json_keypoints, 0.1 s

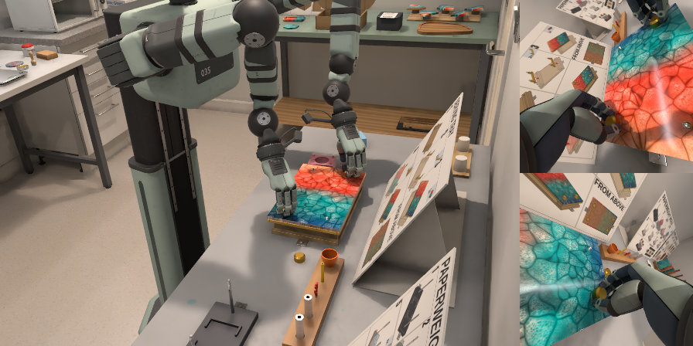R 381 -98 65, 0 0 -100, 80 -61 0, 16, tips 11 25 105, 18 55 106, 3 54 105, -10 48 102. L 433 114 65, -1 0 -100, -80 61 1, 15, tips 14 -26 104, 17 -52 106, 3 -55 105, -10 -48 102. Base. Camera 903 -893 700, -52 70 -49, 82 56 -7
{"right": {"points": [381.3, -97.3, 185.2, 366.4, -86.8, 65.2, 395.4, -108.9, 65.2], "thumb": [10.7, 25.3, 104.8], "index": [17.7, 54.9, 105.7], "middle": [2.7, 53.9, 105.0], "ring": [-10.2, 47.6, 102.1]}, "left": {"points": [434.0, 113.5, 185.5, 419.0, 124.6, 65.7, 447.0, 103.3, 65.3], "thumb": [14.1, -25.6, 104.0], "index": [17.4, -52.3, 105.5], "middle": [3.3, -54.5, 105.2], "ring": [-10.5, -48.0, 102.0]}, "base": [0.0, 0.0, 0.000]}

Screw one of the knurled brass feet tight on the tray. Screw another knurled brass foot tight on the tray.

{"right": {"points": [381.8, -95.7, 185.8, 375.4, -86.8, 65.8, 386.6, -105.5, 65.8], "thumb": [14.1, 41.1, 100.3], "index": [16.9, 44.5, 102.8], "middle": [3.1, 49.3, 103.2], "ring": [-10.2, 47.6, 102.2]}, "left": {"points": [434.1, 116.2, 185.7, 428.1, 124.2, 65.7, 438.1, 106.6, 65.8], "thumb": [14.8, -42.9, 98.4], "index": [17.1, -38.8, 101.4], "middle": [4.0, -47.9, 103.2], "ring": [-10.5, -47.9, 102.0]}}
